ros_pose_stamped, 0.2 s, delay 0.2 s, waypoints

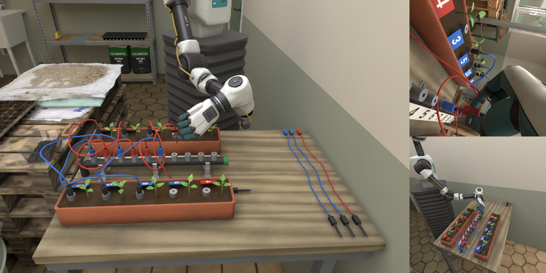R 417 -471 151, -69 -46 -55, 56 -83 -1, 1, tips 17 35 124, 17 58 125, 6 45 62, -10 44 55, -22 42 50. Base. Camera 1002 -859 586, -65 54 -53, 64 77 1
pose: {position: {x: 0.4174, y: -0.4708, z: 0.1506}, orientation: {x: 0.842, y: 0.258, z: -0.454, w: 0.135}}
gripper: {position: 0.0013}
thumb: {thumb_x: 0.0168, thumb_y: 0.0350, thumb_z: 0.1243}
index: {index_x: 0.0175, index_y: 0.0577, index_z: 0.1253}
middle: {middle_x: 0.0064, middle_y: 0.0450, middle_z: 0.0619}
ring: {ring_x: -0.0104, ring_y: 0.0436, ring_z: 0.0551}
little: {little_x: -0.0223, little_y: 0.0422, little_z: 0.0502}
base: {forward: 0.0000, left: 0.0000, turn_left: 0.000}

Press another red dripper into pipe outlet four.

pose: {position: {x: 0.4119, y: -0.4747, z: 0.1232}, orientation: {x: 0.842, y: 0.246, z: -0.458, w: 0.148}}
gripper: {position: 0.0000}
thumb: {thumb_x: 0.0185, thumb_y: 0.0491, thumb_z: 0.1198}
index: {index_x: 0.0189, index_y: 0.0435, index_z: 0.1200}
middle: {middle_x: 0.0064, middle_y: 0.0450, middle_z: 0.0617}
ring: {ring_x: -0.0102, ring_y: 0.0434, ring_z: 0.0553}
little: {little_x: -0.0219, little_y: 0.0421, little_z: 0.0501}
base: {forward: -0.0002, left: -0.0002, turn_left: 0.000}
